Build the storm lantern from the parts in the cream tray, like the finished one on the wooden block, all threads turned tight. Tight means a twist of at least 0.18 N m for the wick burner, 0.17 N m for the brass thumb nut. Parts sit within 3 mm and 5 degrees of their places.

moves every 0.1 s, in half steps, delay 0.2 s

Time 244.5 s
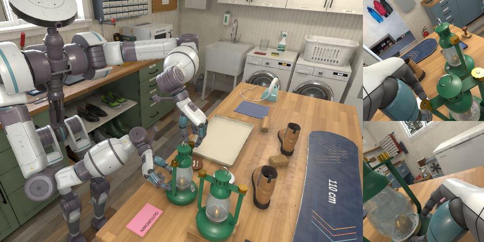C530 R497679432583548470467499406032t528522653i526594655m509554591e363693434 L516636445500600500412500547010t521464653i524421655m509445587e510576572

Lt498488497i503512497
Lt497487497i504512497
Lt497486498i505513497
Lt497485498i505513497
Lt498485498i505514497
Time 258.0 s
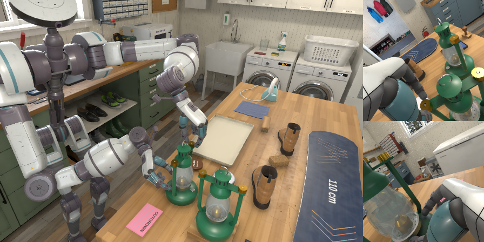C530 R497679432583548470467499406032t528522653i526594655m509554591e363693434 L516636445500600500412500547013t521465653i525420655m509445587e510576572

Lt498488497i502512497
Li503512497
Lt496487497i504513496
Lt497487497i505513496
Lt497485498i505514497
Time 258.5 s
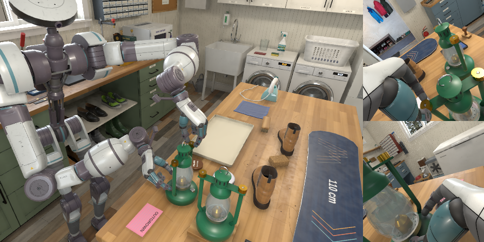C530 R497679432583548470467499406032t528522653i526594655m509554591e363693434 L516636445500600500412500547008t519462653i525423655m509445587e510576572

Lt498485498i505514497
Lt498484498i503515497
Lt500485498i501515496
Lt502486498
Lt496499500i503501499
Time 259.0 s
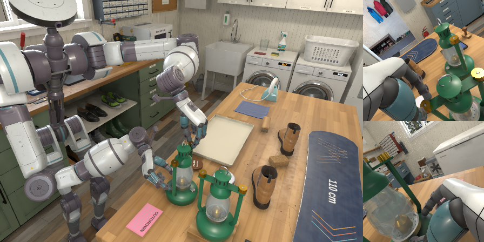C530 R497679432583548470467499406032t528522653i526594655m509554591e363693434 L516636445500600500412500547002t511458653i535427656m509445587e510576572

Lt495501500i504499500
Lt497503500i503497500
L505506498t503506500i497494500
Lt511509500i490491500
Lt516509500i486492500
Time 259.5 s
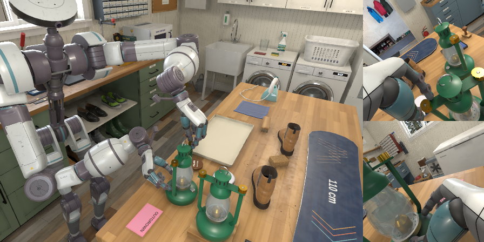C530 R497679432583548470467499406032t528522653i526594655m509554591e363693434 L516636445500600500412500547000t504457653i540428655m509445587e510576572

Lt514505500i488496500
Lt508498499i493504499
Lt504490498i498510498
Lt502486497i501514497
Lt499488497i502513497
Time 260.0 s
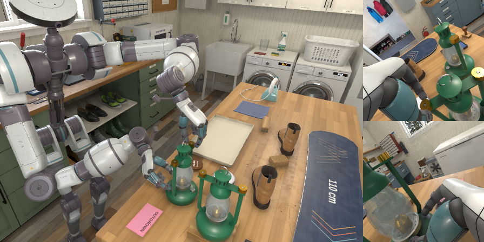C530 R497679432583548470467499406032t528522653i526594655m509554591e363693434 L516636445500600500412500547011t521464653i524421655m509445587e510576572

Lt498488497
Lt497488498i503512497
Lt497487498i505513497
Lt497486498i506513497
Lt497485497i505514496
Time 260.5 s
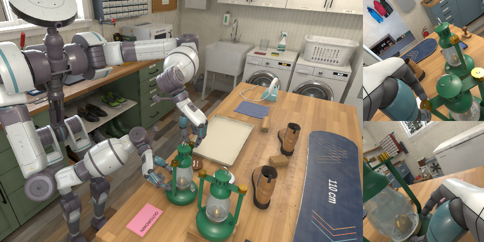C530 R497679432583548470467499406032t528522653i526594655m509554591e362693434 L516636445500600500412500547008t518462653i526423655m509445587e510576572

Lt498484497i503514496
Lt499484498i501515496
Li500514496
Lt496497500i503503500
Lt495500500i504500500
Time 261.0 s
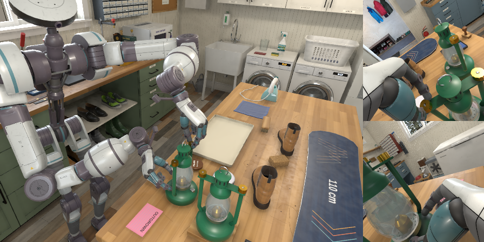C530 R497679432583548470467499406032t528522653i526594655m509554591e363693434 L516636445500600500412500547000t509457653i536428655m509445587e510576572

Lt496502500i504498500
Lt501505500i499495500
Lt508508500i492492500
Lt514509500i486492500
Lt515507500i486494500
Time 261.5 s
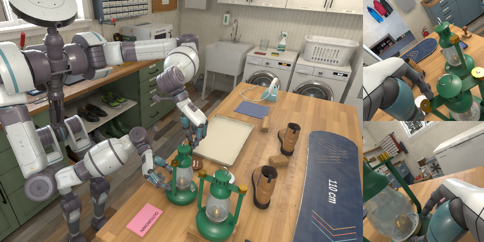C530 R497679432583548470467499406032t528522653i526594655m509554591e363693434 L516637445500600500412500547001t504457654i540427655m509445587e510576572

Lt510501499i491500499
Lt506493498i497508498
Lt503487497i501513497
Lt499487498i501513498
Li502512498
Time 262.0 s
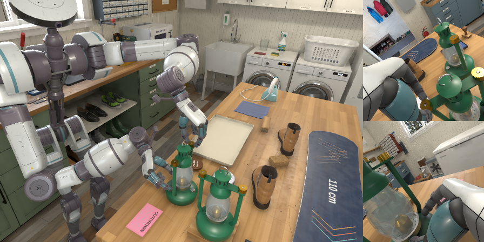C530 R497679432583548470467499406032t528522653i526594655m509554591e363693434 L516636445500600500412500547011t521464653i524421655m509445587e510576572

Lt498488497i503512497
Lt498487497i505513496
Lt497486497i505513496
Lt497485497i505514496
Lt498484498i504514497
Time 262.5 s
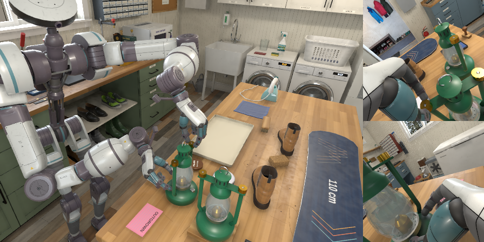C530 R497679432583548470467499406032t528522653i526594655m509554591e363693434 L516636445500600500412500547007t518462653i526423655m509445587e510576572

Lt499484498i503515497
Lt501485498
Lt497496500i503504499
Lt496499500i503501499
Lt495501500i504499499
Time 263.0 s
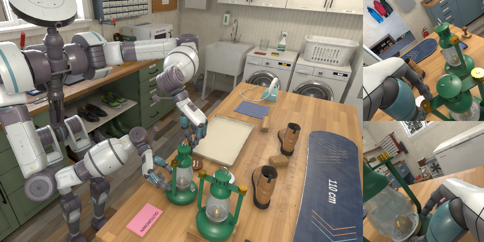C530 R497679432583548470467499406032t528522653i526594655m509554591e363693434 L516636445500600500412500547000t508456653i537429656m509445587e510576572

Lt498503500i501497500
Lt505507500i495493500
Lt513509500i489491500
Lt516508500i486493500
Lt512504499i489497500
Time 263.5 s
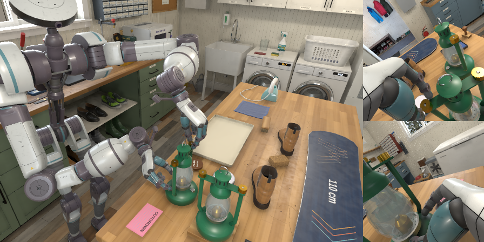C530 R497679432583548470467499406032t528522653i526594655m509554591e363693434 L516637445500600500412500547005t507460654i537424655m509445587e510576572

Lt507496499i494505499
Lt503489498i498511498
Lt502486498i501514498
Lt499488497i502513497
Lt498488497i503512497
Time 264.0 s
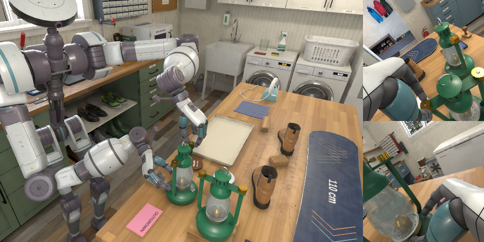C530 R497679432583548470467499406032t528522653i526594655m509554591e363693434 L516636445500600500412500547009t521463653i524422655m509445587e510576572

Lt497487497i504512496
Lt497487497i505513496
Lt497485497i505513496
Lt497485498i504514497
Lt498484498i503514497
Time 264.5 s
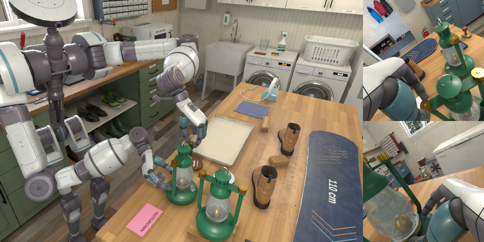C530 R497679432583548470467499406032t528522653i526594655m509554591e362693434 L516636445500600500412500547007t516461653i529424655m509445587e510576572

Lt500485498i502515496
L505506498t502485498i500514496
Lt497498500i503502500
Lt495501500i504499500
Lt496502500i503498500
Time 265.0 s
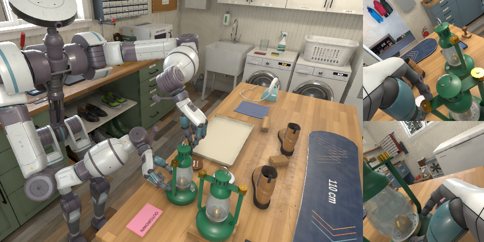C530 R497679432583548470467499406032t528522653i526594655m509554591e363693434 L516636445500600500412500547000t508456653i537429655m509445587e510576572

Lt502506500i498495500
Lt510509500i491492500
Lt515509500i486492500
Lt514505499i487495499
Lt509499499i492501499
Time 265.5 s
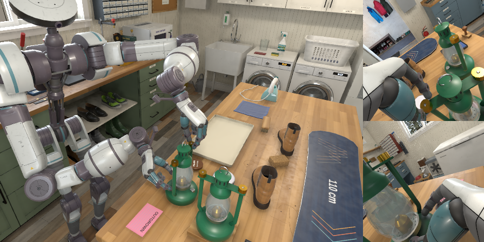C530 R497679432583548470467499406032t528522653i526594655m509554591e363693434 L516637445500600500412500547008t510462654i534423656m509445587e510576572

Lt505492498i498509498
Lt502487498i500513498
Lt499487498i501513498
Li502512497
Lt498488497i504512496
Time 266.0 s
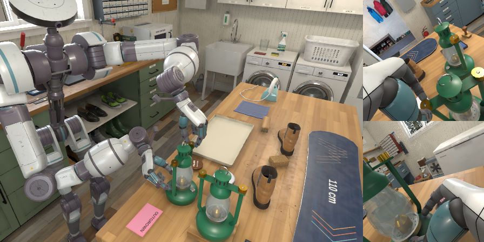C530 R497679432583548470466499406032t528522653i526594655m509554591e363693434 L516636445500600500412500547009t521463653i524423655m509445587e510576572

Lt497487497i505513496
Lt497486497i505513496
Lt497485498i505514497
Lt498484498i504514497
Lt499484498i502515497
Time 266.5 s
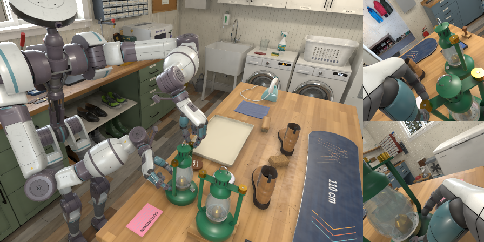C530 R497679432583548470467499406032t528522653i526594655m509554591e363693434 L516636445500600500412500547006t515461653i530424655m509445587e510576572

Lt501485498i500514496
Lt497497499i503503499
Lt495500499i504500499
Lt495501500i504499500
Lt499504500i501497500
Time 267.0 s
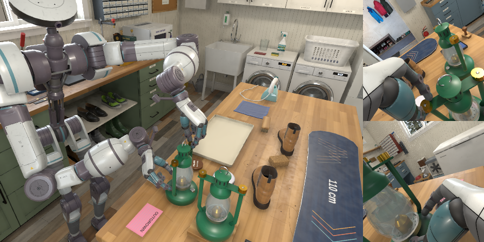C530 R497679432583548470467499406032t528522653i526594655m509554591e363693434 L516636445500600500412500547000t508456653i537429656m509445587e510576572

Lt506507500i494493500
Lt514509500i488491500
Lt516508500i486493500
Lt512502500i490499500
Lt506494499i495507499
